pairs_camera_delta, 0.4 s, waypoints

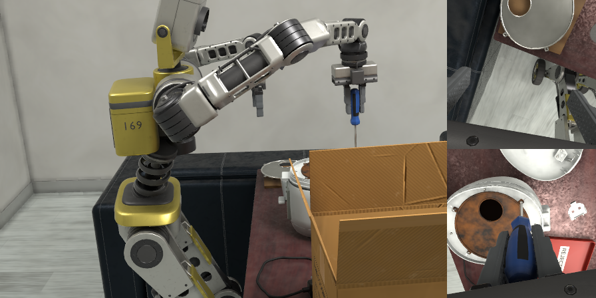R 350 -108 1719, 9 94 34, 100 -9 0, 24. L 112 -134 2094, 7 94 33, 6 33 -94, 110. Base. Camera 817, -7 -94 -33

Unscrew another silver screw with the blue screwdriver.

R: position x=+6 y=+4 z=+5 rotation rx=-3.1 ry=-28.3 rz=-7.6 grip=-24 | L: position x=+1 y=+0 z=+0 rotation rx=+0.0 ry=+0.0 rz=+0.1 | base forward=+1 left=+0 turn_left=+0.0
